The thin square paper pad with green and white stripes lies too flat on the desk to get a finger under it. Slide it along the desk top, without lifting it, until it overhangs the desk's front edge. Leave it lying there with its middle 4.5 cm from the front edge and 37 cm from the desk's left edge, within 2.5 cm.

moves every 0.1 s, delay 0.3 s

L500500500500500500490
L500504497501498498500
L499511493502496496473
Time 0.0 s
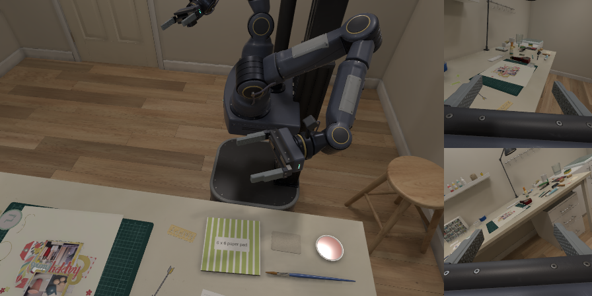C547 R452629532448507415422536551110e527561587 L514636364403507477477500597110e596595442

L498519488503494493500
L499526483505491490472
L499530480506490489500
L499530479506489489479
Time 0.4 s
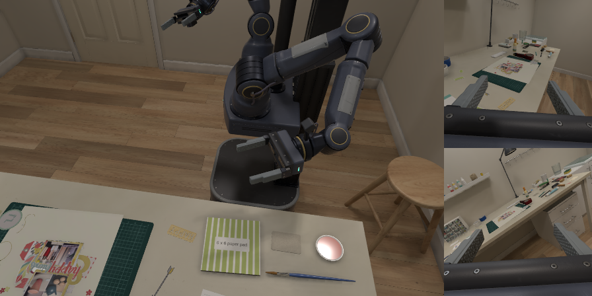C547 R452629532448507415422536551110e527561587 L514639362404511473473499596086e596594441

L499531479506489488500
L500531480506489488489
L499531482505490488500
L498532484505490488500
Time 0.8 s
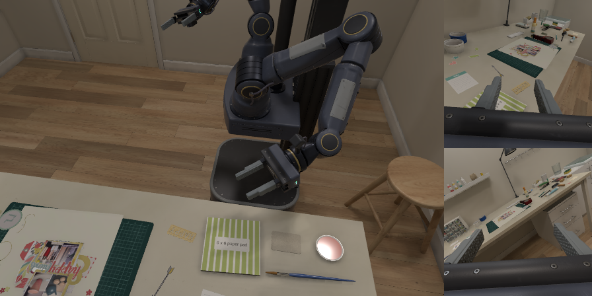C547 R452629532448507415422536551110e527561587 L513652353413529461458496591048e592592436

L497530486505490489500
L497527490505491490500
L497521493504492492500
L498517495503494494500
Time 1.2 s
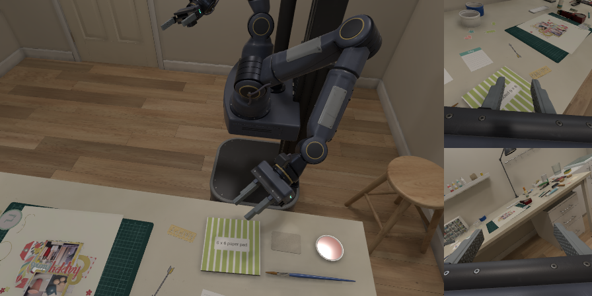C547 R452629532448507415422536551110e527561587 L512666345426547452445498583040e588590428

L499510498502496496500
hold
hold
L500499500
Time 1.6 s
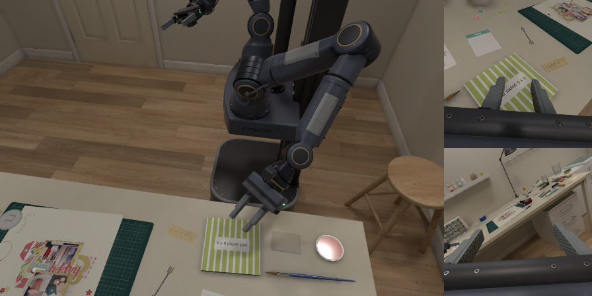C547 R452629532448507415422536551110e527561587 L511675342437557447436500577040e585592421

hold
L497504496502501498500
L493510490505501494500
L491517486508500490500
L490522485510499488500
